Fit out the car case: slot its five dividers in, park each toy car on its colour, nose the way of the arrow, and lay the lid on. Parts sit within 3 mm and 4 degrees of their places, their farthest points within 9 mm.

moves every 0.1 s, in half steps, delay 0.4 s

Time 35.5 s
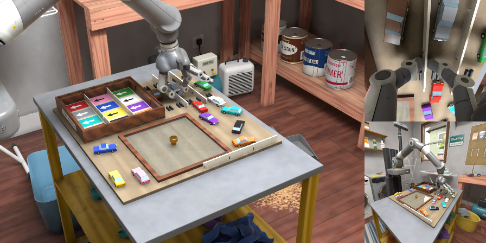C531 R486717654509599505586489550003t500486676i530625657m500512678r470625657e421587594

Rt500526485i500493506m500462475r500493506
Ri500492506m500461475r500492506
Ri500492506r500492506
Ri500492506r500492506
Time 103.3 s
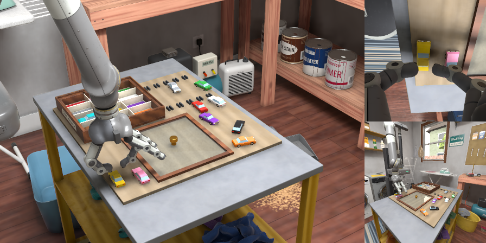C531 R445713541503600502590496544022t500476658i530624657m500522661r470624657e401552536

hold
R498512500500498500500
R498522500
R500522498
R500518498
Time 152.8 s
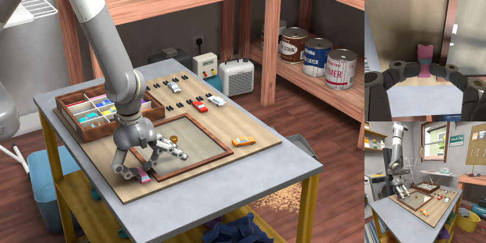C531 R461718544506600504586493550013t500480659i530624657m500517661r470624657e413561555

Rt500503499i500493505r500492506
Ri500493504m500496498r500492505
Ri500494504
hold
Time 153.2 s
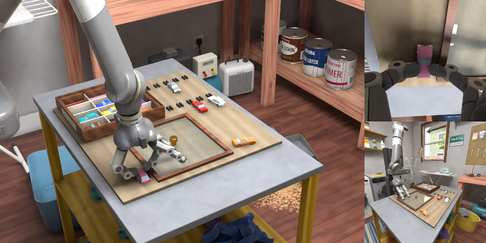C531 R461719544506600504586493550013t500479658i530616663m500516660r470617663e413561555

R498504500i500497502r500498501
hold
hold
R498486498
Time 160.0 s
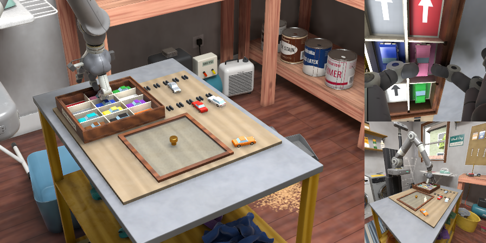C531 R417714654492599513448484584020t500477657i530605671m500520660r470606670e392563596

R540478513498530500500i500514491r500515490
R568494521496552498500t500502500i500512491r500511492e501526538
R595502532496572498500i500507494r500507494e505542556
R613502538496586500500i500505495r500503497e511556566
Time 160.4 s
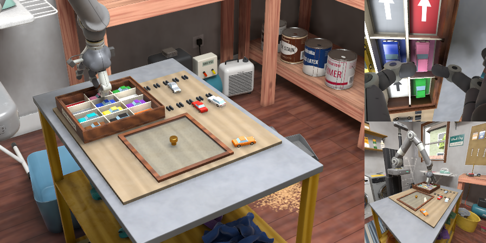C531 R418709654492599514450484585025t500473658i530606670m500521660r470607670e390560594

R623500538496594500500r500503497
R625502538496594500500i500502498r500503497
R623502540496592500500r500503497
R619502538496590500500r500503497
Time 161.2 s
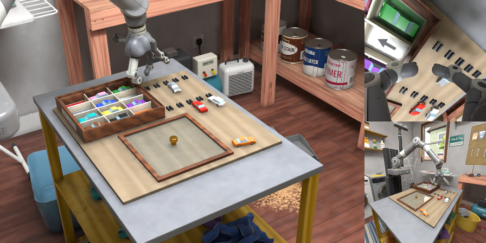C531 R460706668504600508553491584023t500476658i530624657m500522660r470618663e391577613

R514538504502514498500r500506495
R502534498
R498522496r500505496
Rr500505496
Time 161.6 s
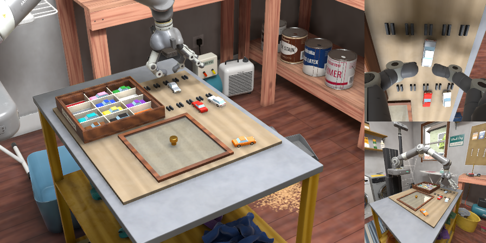C531 R481707674506600502589494545023t500476658i530624657m500522660r470616665e399597621

Rr500505496
Rr500503497
hold
Rr500502498
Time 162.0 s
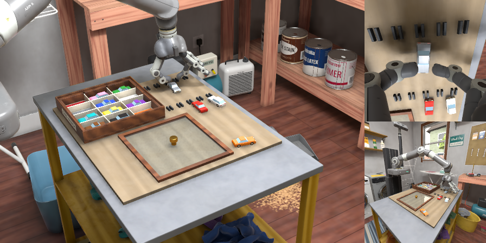C531 R483714675506600503592493539023t500476658i530624657m500522660r470619662e402602623

hold
R498498498
hold
hold
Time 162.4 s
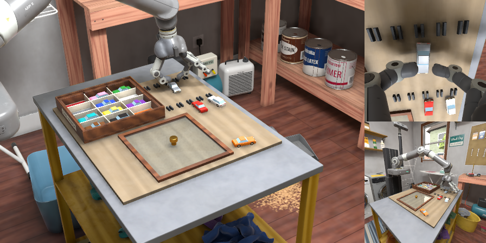C531 R483714675507600503592493540023t500476658i530624657m500522660r470623658e401602623

hold
R496510496
R496522496500502500500
R496524498
R496516498500502500500
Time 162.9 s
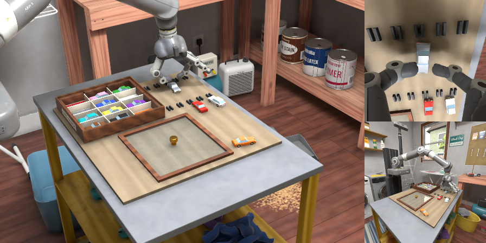C531 R484714675507600503592493540023t500476658i530624657m500522660r470625657e401602623

R496508496
hold
hold
R498500498
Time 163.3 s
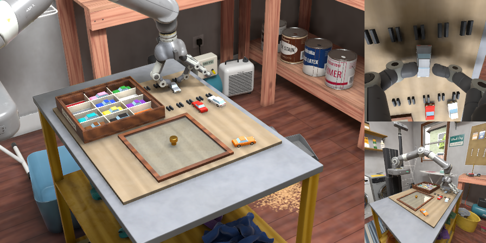C531 R483718675506600503592493539023t500476658i530624657m500522660r470625657e402604623

Rt500504500m500495500
Rt500505500
Rm500495500
Rt500504500m500495500
Rt500504500m500495500
Rt500499499m500499499
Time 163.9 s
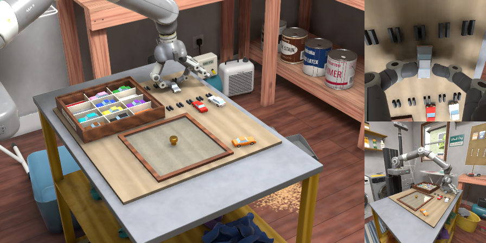C531 R483718675506600503592493538019t500477658i530624657m500520660r470625657e402604623

Rt500501498i500497503m500496497r500496503
Ri500494505r500493506
Rt500503499i500493506m500495498r500493506
Rt500503499i500492506r500492506
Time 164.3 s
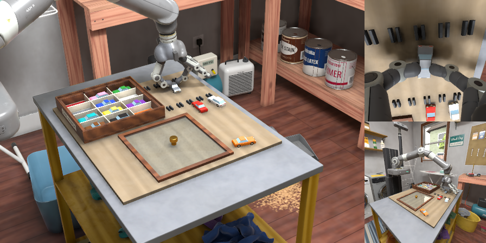C531 R483718675507600503592493538013t500480659i530624657m500517661r470625657e402604623

Ri500492506r500492506
Ri500492506r500492506
Ri500493505r500492505
R498498498i500493505
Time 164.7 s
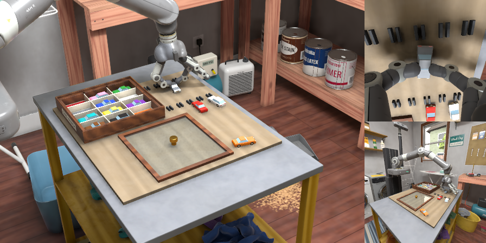C531 R483718675506600503592493538013t500480658i530620661m500516660r470619662e402604623

R498482498
R496462498i500496502r500498501
R490440494500504500500
R480430488500510500500
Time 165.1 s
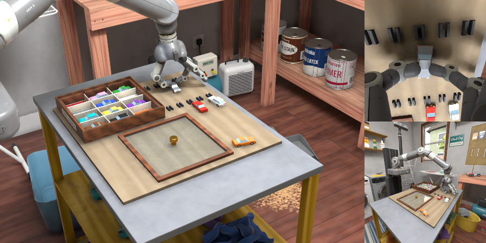C531 R483718675506600503592493538013t500480658i530611668m500516661r470610668e402604623

R454436473500524500500e460456501
R425450457500538500500
R403472444498550500500
R391492436498558500500
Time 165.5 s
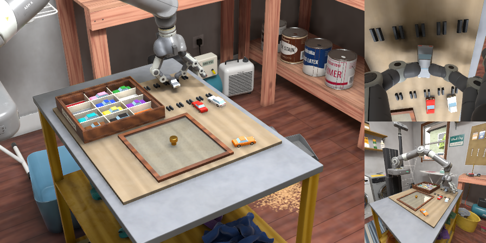C531 R483711675507600503593493537012t500480658i530605671m500516660r470606670e400599622

R383502432498562500500
R377502430498564500500e408464500
R375500428498564500500e408472498
R377500428498564500500e410478494
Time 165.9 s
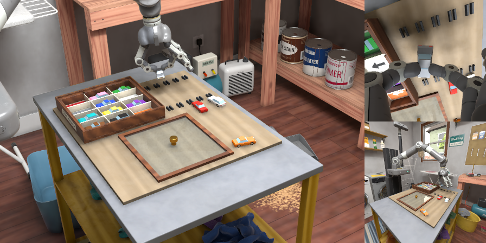C531 R468700666507600501599492511012t500480658i530605671m500516660r470606671e385583621

R377502428498566500500
R379502430498564500500
R387502434498560502500
R401502442496552502500
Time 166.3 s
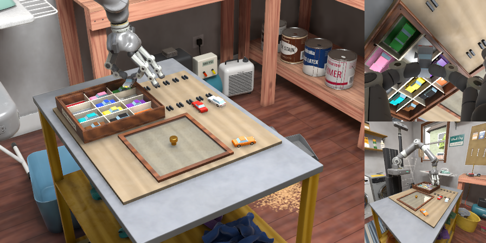C531 R443700651508600498593492464012t500480658i530605671m500516660r470606671e363571618

R429514459496538500500
R456526475498522500500
R480532488498510502500
R494532496
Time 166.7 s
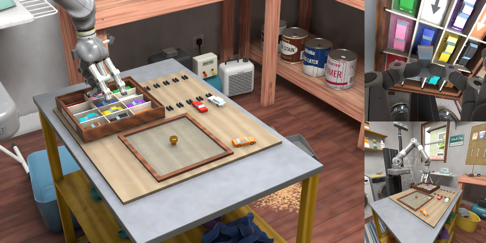C531 R417700636506600495566492425012t500480658i530605671m500516660r470606671e342564612

R498520498500500500500
R498508498
hold
hold
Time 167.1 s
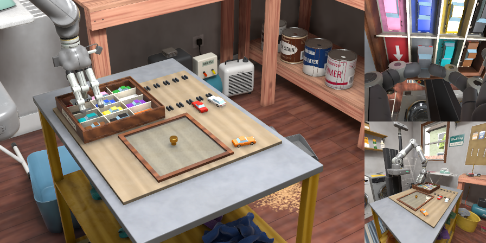C531 R407704630504600492550491414012t500480658i530605671m500516660r470606671e335565611

R498512500
R496524498
R496528498
R498526498e513528530
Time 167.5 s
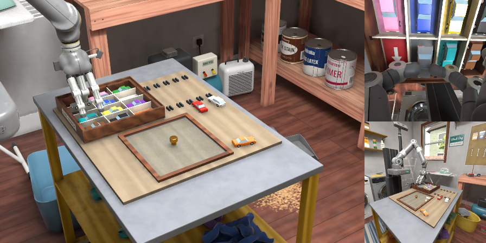C531 R407707630504600492550491414012t500480658i530605671m500516660r470606671e336566613

R498520498e512526526
R498514500e514518518
R498508500e514512514
hold
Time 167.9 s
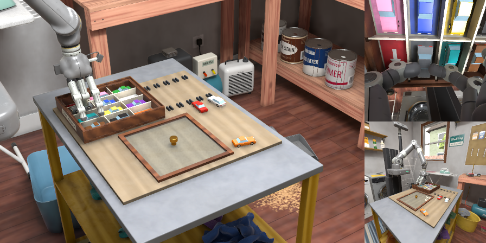C531 R406711630504600492550491414012t500480658i530605671m500516660r470606671e337568615

hold
R498502498
Rt500502499m500496498
Rt500501500m500499500
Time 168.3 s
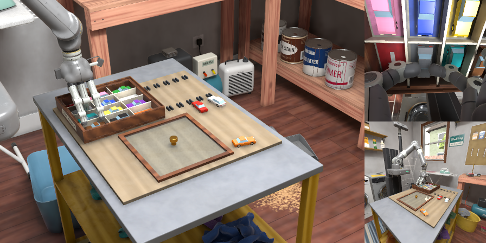C531 R406714630504600492550491414012t500480658i530605671m500516661r470606671e337571617

Rt500499500m500501500
Rt500497500m500502500
Rt500496500m500504500
Rt500496500
hold
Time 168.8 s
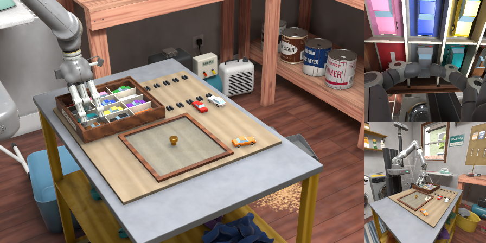C531 R406714630504600493550492414012t500480658i530605671m500516661r470606671e338571617

Rt500497501
Rt500497501
Rt500497501
hold
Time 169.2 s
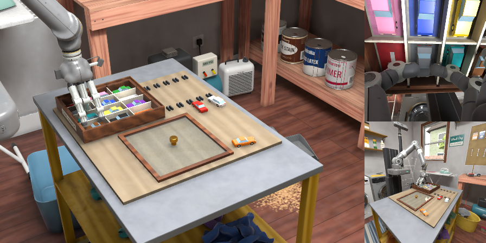C531 R406714629504600492550491414017t500478657i530605671m500519661r470606671e338571617

Rt500497502
Rt500497502
R498500500t500496502m500501500
R498486500t500496502
R498472498
R506464494500494500500t500501500i500507496m500502500r500507496
R520464490500486500500t500503499i500513492m500501499r500513492
R550478481500468500500i500514490r500514490
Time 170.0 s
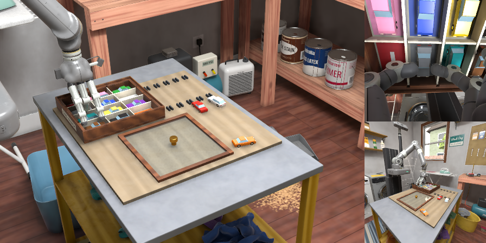C531 R406714629504600493550492414021t500476658i530605671m500520661r470606671e338570617

R579494471500450500500i500512491r500511491
R597500464500440500500i500508493
R601500462500436500500r500507494
R599500462500436500500
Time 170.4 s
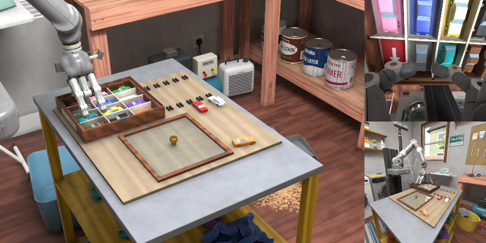C531 R408707629505600493554492416024t500474659i530611668m500521661r470612667e338566613

R599500462500436498500i500503497
R601500460502436498500i500503497
R601500460502436500500
R603500460500436500500
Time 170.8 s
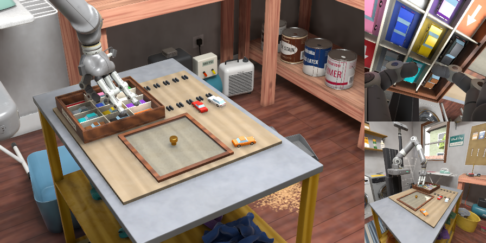C531 R428706622506600495584492447022t500476658i530622660m500521660r470618663e358562610

R603500460500436500500i500503497
R605500458500434498500i500503497e597530468
R609500456500430498500i500506495e597536464
R615500456500426500500i500507494e601544458
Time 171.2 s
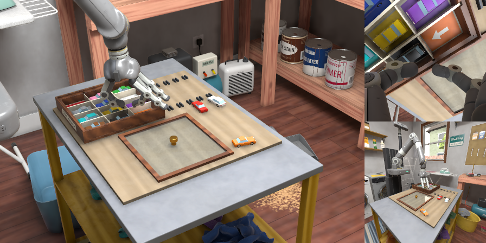C531 R451706614508600499599492494022t500476658i530619662m500521660r470624658e380561602

R621500454502424500500e605552450
R627500450502420500500
R631500450500418498500
R623502452500422498500r500501499
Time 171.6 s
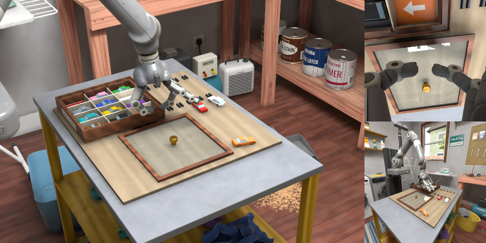C531 R474706605507600503590493544022t500476658i530618663m500521660r470624658e399565593

R609502458502430498500
R599500462502438498500
R585500467500446498500r500502498
R570502473500452498500
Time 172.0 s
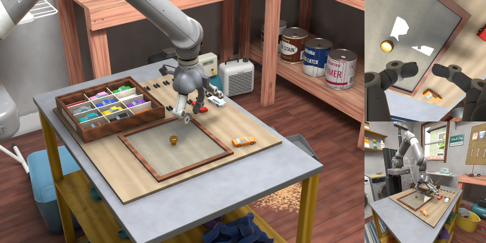C531 R503706595503600506548493587022t500476658i530625657m500521660r470624658e420575580

R562504477500458498500
R548516481500468498500
R532532487500478498500
R514538492500488498500
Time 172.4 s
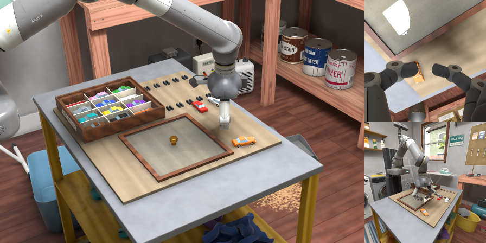C531 R525706587499600507502493600022t500476658i530625657m500521660r470623659e435592569

R500534498
R494520498
hold
R496500498
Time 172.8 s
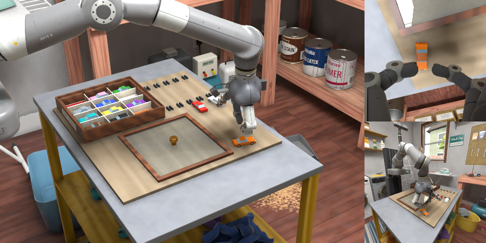C531 R537709583497600506476493597022t500476658i530625657m500521660r470623659e443608565

hold
R494502500
R494512500
R494520500
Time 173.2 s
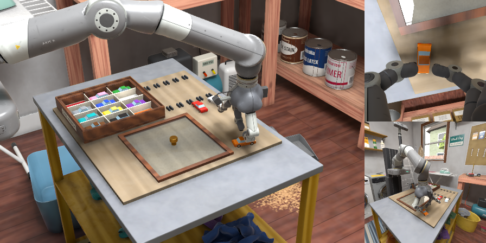C531 R537714583498600506474493596022t500476658i530625657m500521660r470623659e444611565

R494522498
R496516498
R496510498
R496504498502502500500
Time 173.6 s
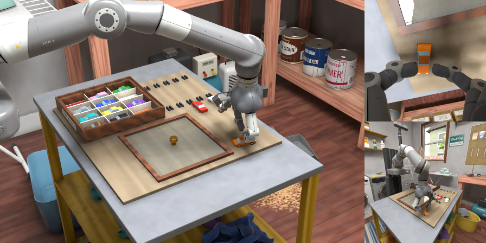C531 R537715583498600506474493596022t500476658i530625657m500521660r470623659e444612565

hold
hold
Rt500505500m500495500r500502498
R494500498
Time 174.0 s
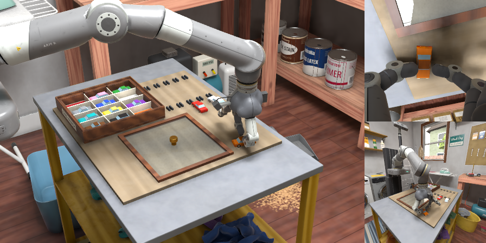C531 R537719583498600506474493596022t500476658i530625657m500521660r470623659e444614565

Rt500505500m500495500
Rt500504500m500495500
Rt500503500m500495500
Rt500500499m500498499r500502498
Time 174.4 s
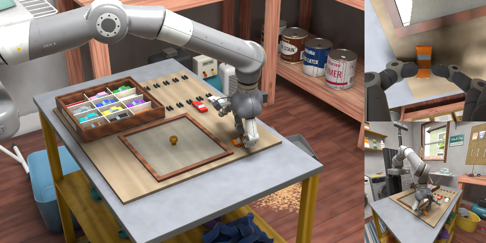C531 R537718583498600507475492597021t500477658i530625657m500521660r470623659e445614564

Rt500501498i500496503m500496497r500499501
Ri500493506r500496503
Rt500503498i500493506m500494497r500495504
Ri500492506m500495498r500495504
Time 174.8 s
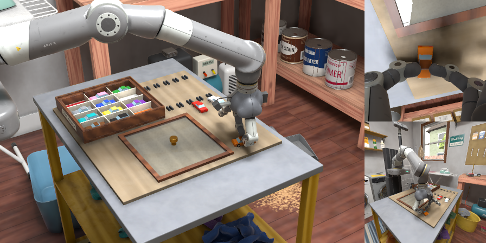C531 R537718583498600507475492597013t500481659i530625657m500516661r470622659e444614564

Ri500493505r500493505
hold
Ri500495504
R494490498i500494504r500496503
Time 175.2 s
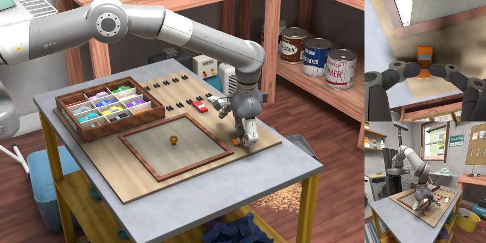C531 R537718583498600507475492597013t500480658i530619662m500516660r470618663e445614564

R494472498i500496502r500496503
R492448502500504498500i500501499
R486428504500510500500i500499500r500499500
R470430513500526500500i500497501
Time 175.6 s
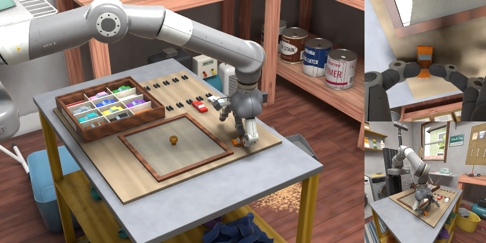C531 R537718583498600507475492597013t500480658i530612667m500516660r470612667e445614564

R450450525502548500500e469438535
R435466533502564500500i500498501r500497501
R425482539502576500500
R417496541502582500500
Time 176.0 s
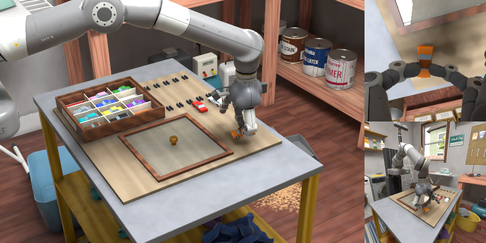C531 R536708583499600507479493597012t500480658i530609669m500516660r470608670e442606565

R413500543502586500500
R413500547502588500500
R413500547502588500500
R413500545502590500500e435484577
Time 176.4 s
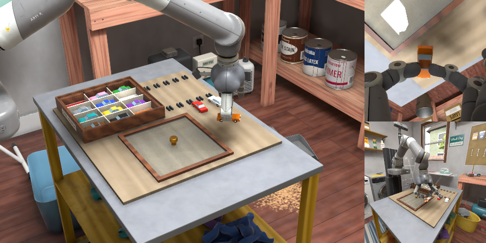C531 R524700591503600509524491597012t500480658i530605671m500516660r470606670e431586572

R411500546502590498500e431492583
R413500547500588498500e429500583
R415500547500586498500e429510583
R417502547500586498500
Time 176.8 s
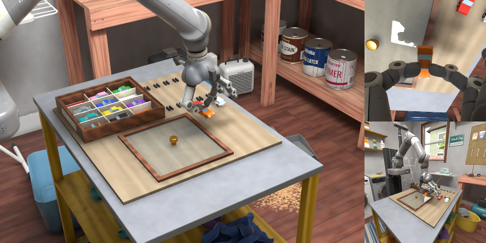C531 R505700600509599506579489560012t500480658i530605671m500516660r470605671e416574585

R415502547498588500500
R413502547498588500500
R413502549498588498500
R417504547498586498500
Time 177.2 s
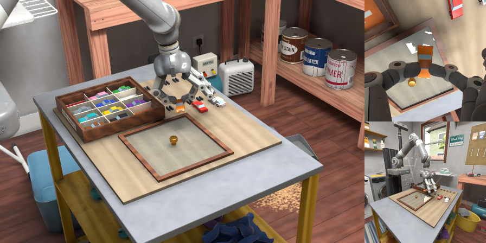C531 R487700610513599500599487497012t500480658i530605671m500516660r470605671e398570601

R437512537498566500500
R460524521498542500500
R482532508500520502500
R492534500e518538522
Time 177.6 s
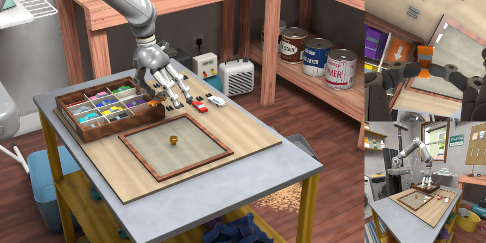C531 R466700622511599490570485430012t500480658i530605671m500516660r470605671e373575619

R498522498e518530516
R498508500e516518508
Re514512504
hold
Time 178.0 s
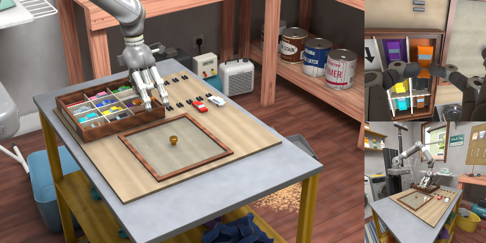C531 R459704626508599486547484413012t500480658i530605671m500516660r470605671e369580624

R498502498
R498510498
R498522498
R498526498500498498500
